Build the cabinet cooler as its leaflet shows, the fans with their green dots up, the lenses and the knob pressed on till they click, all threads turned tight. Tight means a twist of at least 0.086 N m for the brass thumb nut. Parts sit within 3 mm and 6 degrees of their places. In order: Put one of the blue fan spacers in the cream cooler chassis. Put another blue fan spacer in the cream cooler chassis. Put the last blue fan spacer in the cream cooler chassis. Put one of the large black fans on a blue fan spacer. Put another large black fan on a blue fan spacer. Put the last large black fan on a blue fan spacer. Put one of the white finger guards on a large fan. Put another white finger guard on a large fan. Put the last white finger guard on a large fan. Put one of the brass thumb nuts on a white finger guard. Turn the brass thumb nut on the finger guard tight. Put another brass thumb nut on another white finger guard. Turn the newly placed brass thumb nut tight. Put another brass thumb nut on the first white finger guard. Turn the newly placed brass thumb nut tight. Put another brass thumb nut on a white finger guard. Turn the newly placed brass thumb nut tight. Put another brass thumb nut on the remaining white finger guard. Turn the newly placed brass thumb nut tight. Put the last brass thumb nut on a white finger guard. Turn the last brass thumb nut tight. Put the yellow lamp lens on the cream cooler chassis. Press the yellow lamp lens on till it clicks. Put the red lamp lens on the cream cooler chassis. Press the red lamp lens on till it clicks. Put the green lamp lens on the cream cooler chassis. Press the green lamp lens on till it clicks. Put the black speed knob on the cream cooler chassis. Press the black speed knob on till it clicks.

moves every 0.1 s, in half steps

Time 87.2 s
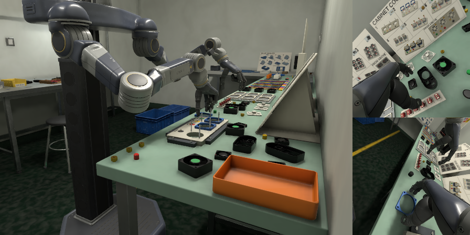C514 R529560508500600500558500581071t515504624i524590625m506590625r490540566l478539560e470526425 L568540554500600499412500547072t515497624i524410625m507409625r490460566l478461560e495526612

R497518498
hold
R498502499
hold
Rt500505500i500495500m500495500
hold
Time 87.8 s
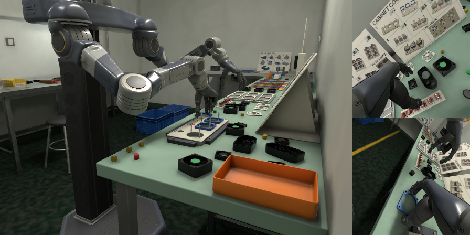C514 R529561508500600500559500581070t515504624i524589625m506590625r490540566l478539560e469527425 L568540554500600500412500547072t515497624i524410625m507409625r490460566l478461560e495526612

Rt500505500i500495500m500495500
Rt500505500i500495500m500495500
Ri500495500m500495500
Rt500505500i500495500m500495500
